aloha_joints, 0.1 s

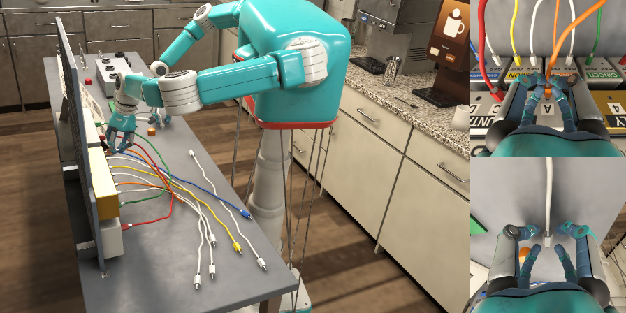R joints 40 67 -80 81 99 -45 -127, 380 -427 27, -2 24 -97, -75 63 18, 37, tips 0 -25 123, 25 0 123, 0 25 123, -25 0 123. L joints 77 23 -84 75 69 -74 41, 526 66 183, 23 6 -97, -84 53 -16, 12, tips 0 10 122, 10 0 122, 0 -16 123, -16 0 123. Torso joints 641. Base. Camera 410 1248 881, -18 -83 -52, -98 17 6
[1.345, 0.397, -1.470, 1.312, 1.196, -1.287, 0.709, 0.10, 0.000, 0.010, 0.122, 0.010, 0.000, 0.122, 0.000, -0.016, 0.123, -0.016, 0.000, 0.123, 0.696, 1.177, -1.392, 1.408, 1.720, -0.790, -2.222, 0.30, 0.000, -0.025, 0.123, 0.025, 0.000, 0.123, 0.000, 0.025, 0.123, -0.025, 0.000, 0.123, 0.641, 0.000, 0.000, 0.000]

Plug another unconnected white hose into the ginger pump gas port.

[1.345, 0.391, -1.467, 1.285, 1.201, -1.281, 0.687, 0.00, 0.000, -0.007, 0.111, -0.014, 0.000, 0.105, 0.000, 0.011, 0.105, 0.012, 0.000, 0.105, 0.680, 1.151, -1.390, 1.377, 1.712, -0.769, -2.226, 0.30, 0.000, -0.026, 0.124, 0.026, 0.000, 0.123, 0.000, 0.026, 0.123, -0.025, 0.000, 0.123, 0.641, 0.000, 0.000, 0.000]
